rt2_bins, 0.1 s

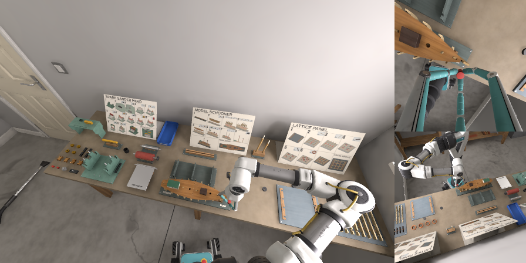R 341 -195 121, 0 -1 -100, -35 -94 1, 13, tips 0 -13 199, 11 7 200, -10 7 200. Camera 109 -14 1030, 62 -3 -78, -6 -100 0

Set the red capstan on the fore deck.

0 133 133 131 128 129 114 255 128 128 128 128 128 128 128 128 128
